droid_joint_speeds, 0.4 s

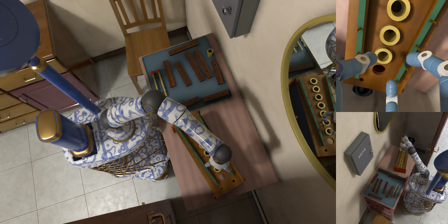R joints 13 42 -42 80 29 67 -57, 484 -337 198, 2 -3 -100, 100 1 2, 46, tips 0 -32 146, 26 16 146, -27 16 146. Torso joints 548. Base. Camera 341 -434 1400, -1 33 -94, 95 -29 -11

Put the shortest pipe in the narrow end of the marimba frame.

[-0.49, -0.25, 0.01, 0.30, -0.06, -0.16, 0.41, 0.65, 0.000, 0.000, 0.000, 0.000, 0.000, 0.000, 0.000, 0.000, 0.000, 0.000, 0.000, 0.000, 0.000]
